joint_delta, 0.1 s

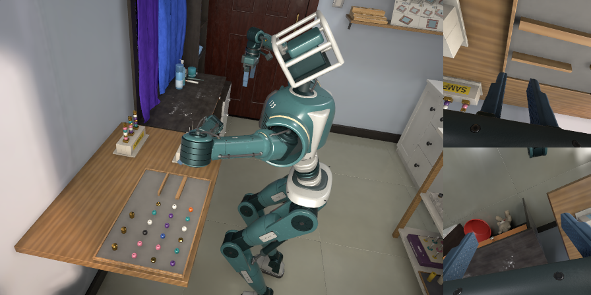R joints 123 72 -87 125 -60 112 -121, 302 -291 300, 0 0 -100, 0 100 0, 110. L joints 108 52 -118 137 55 -78 102, 411 199 116, 52 10 -85, -18 98 0, 28. Torso joints 329. Base. Camera -13 1121 883, 23 -79 -57, -94 -34 10

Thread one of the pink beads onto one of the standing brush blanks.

L516631482485546543352500 B500500500
